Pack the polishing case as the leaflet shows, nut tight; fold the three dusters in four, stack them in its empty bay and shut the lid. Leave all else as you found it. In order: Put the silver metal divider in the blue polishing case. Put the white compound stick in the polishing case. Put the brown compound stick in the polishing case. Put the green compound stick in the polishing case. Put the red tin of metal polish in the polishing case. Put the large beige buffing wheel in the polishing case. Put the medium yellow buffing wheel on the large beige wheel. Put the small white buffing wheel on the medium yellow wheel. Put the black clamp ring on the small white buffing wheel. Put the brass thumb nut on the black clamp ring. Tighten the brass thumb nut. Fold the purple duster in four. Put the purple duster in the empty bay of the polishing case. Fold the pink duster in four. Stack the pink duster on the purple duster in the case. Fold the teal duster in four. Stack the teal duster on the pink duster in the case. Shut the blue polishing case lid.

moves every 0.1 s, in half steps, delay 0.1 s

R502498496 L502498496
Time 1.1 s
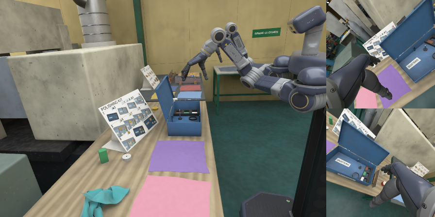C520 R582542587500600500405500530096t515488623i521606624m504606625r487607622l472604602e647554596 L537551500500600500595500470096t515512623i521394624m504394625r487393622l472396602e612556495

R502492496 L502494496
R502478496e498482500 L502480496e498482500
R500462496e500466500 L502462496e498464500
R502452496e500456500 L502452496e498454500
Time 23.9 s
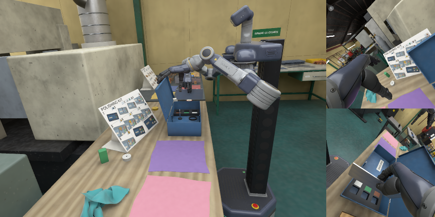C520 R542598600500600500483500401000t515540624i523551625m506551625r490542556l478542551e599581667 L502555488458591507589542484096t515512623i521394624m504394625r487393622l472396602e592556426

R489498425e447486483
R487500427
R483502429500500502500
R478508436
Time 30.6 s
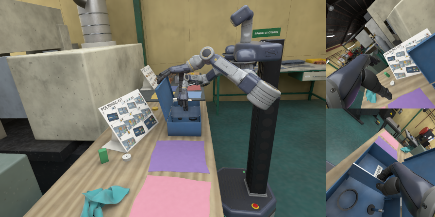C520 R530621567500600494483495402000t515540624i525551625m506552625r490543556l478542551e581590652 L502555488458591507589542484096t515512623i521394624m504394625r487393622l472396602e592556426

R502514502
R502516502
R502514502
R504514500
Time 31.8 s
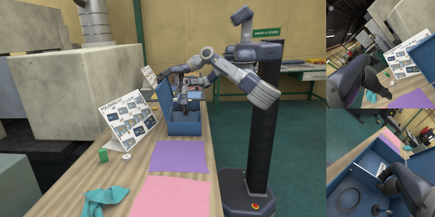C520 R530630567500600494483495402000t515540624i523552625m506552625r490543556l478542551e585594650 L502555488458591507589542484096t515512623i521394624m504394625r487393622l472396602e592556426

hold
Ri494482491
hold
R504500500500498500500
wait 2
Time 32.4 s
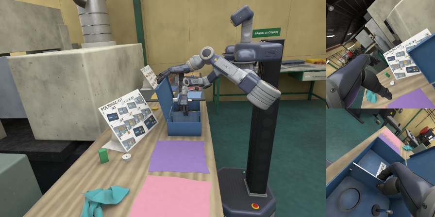C520 R530631567500600494484495401000t515540624i525551625m506551625r490543556l478542551e585594650 L502555488458591507589542484096t515512623i521394624m504394625r487393622l472396602e592556426

hold
R502496502
R502494502e496492504
R502494500e496492504
hold
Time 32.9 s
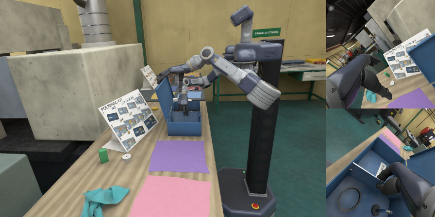C520 R530630567501600494484495401000t515540624i525551625m506551625r490543556l478542551e584594651 L502555487458591507589542484096t515512623i521394624m504394625r487393622l472396602e592556426

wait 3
R502500502
R502504502
R504506500
R504506500
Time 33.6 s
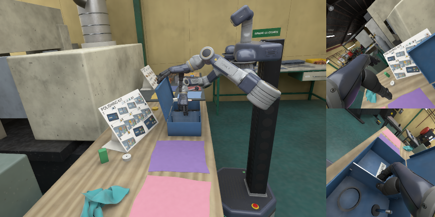C520 R530630567501600494484495401000t515540624i525551625m506551625r490543556l478542551e584594651 L502555488458591507589542484096t515512623i521394624m504394625r487393622l472396602e592556426

R502506500
R502508500
R504510500
hold
hold
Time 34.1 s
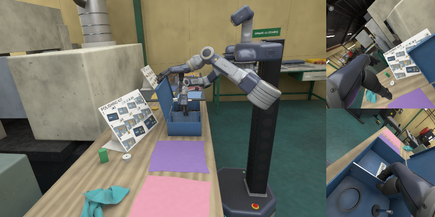C520 R530631567500600494484494401000t515540624i525551625m506551625r490543556l478542551e585594651 L503555488458591507589543484096t515512623i521394624m504394625r487393622l472396602e592556426

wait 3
R502508502
R502506502
R502502500
R504498500
R504494502
R502492502
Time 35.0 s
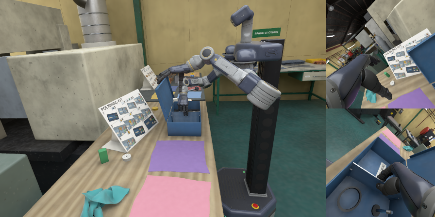C520 R530631567500600494484495401000t515540624i525551625m506551625r490543556l478542551e584594651 L502555488458591507589542484096t515512623i521394624m504394625r487393622l472396602e592556426

R502490500
R504492500
hold
hold
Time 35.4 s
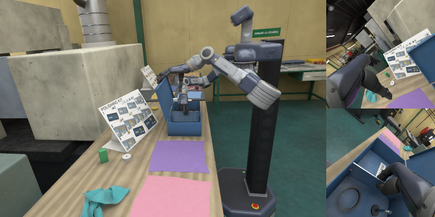C520 R530629567500600494484495401000t515540624i525551625m506551625r490543556l478542551e584593651 L502555487458591507589542484096t515512623i521394624m504394625r487393622l472396602e592556426

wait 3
R502500500
R502502500
R502504502
R502506502
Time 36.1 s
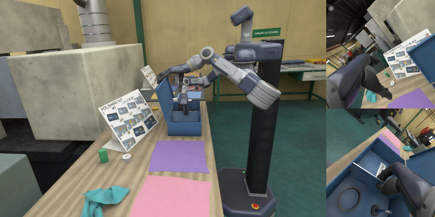C520 R530630567500600494484495401000t515540624i525551625m506551625r490543556l478542551e584594651 L502555488458591507589542484096t515512623i521394624m504394625r487393622l472396602e592556426

Rt505534481i493481490
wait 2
Rt502518493i496490496m499491496
Rt499500500i499500500m500499500
Rt500499500i500502500m500501500
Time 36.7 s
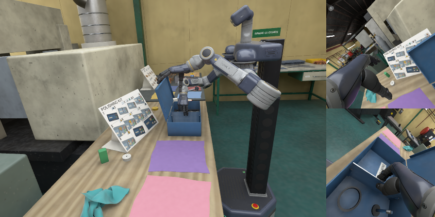C520 R530630567500600494484495401000t516539624i524552626m507552625r490543556l478542551e584594650 L502555488458591507589542484096t515512623i521394624m504394625r487393622l472396602e592556426

Rt500498500i501503500m500503500
Rt500497499i501504499m500504499
Rt500493500i500509500m500509500r500499502l500499501
R504500500t500486500i500515500m500515500r500497503l500498504
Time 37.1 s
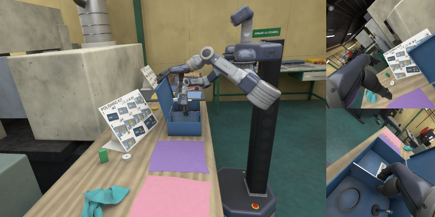C520 R530630567501600494484495401004t515536624i525555625m507555625r490543556l478542551e584594650 L502555488458591507589542484096t515512623i521394624m504394625r487393622l472396602e592556426

Rt500489500r500498506l500499503
Rt500493500i499508500r500499504l501499505
Ri499503500r500500503
Rr500500502l501499504
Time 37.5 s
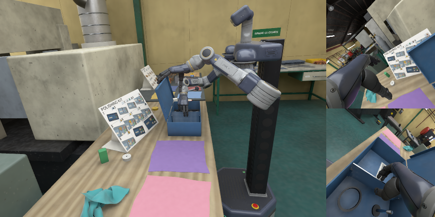C520 R530631567500600494484495401030t515524624i524569625m507569625r490541561l478540556e584594650 L502555488458591507589542484096t515512623i521394624m504394625r487393622l472396602e592556426

Rr500500502
Rr500500502
Rr500500502l500500501
Rr500500502
Rr500500502
hold
R502494502t500493500i500507500m500508500
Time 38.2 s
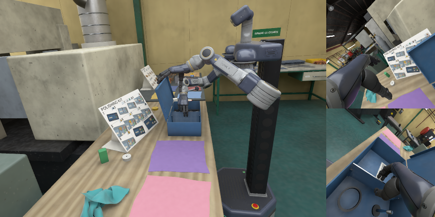C520 R530631567501600494484495401031t515524624i524570625m507569625r490540565l479539559e584594650 L502555488458591507589542484096t515512623i521394624m504394625r487393622l472396602e592556426

R502482502
R502468500502500500500
R500458500504500500500
R502450502504500500500e475468508
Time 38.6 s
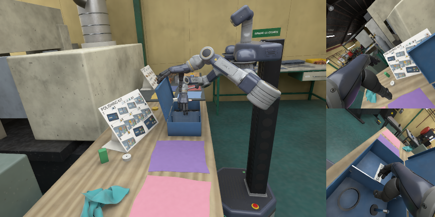C520 R530626567500600495484496401045t515517624i524576625m507577625r490540566l479539559e583592651 L502555488458591507589542484096t515512623i521394624m504394625r487393622l472396602e592556426

R502444506504500500500
R503446516506500500500
R508452529
R511464547504498500500
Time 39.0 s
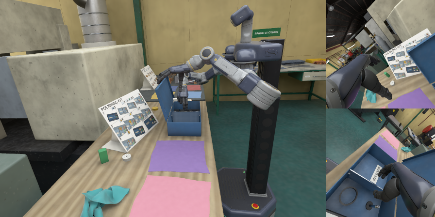C520 R530614570500600499484499401045t515517624i524577625m507577625r490540566l479539559e579586653 L502555487458591507589542484096t515512623i521394624m504394625r487393622l472396602e592556426

R512480563504496500500
R513490573504494500500e534488532
R515492577504494498500
R515494579504494498500
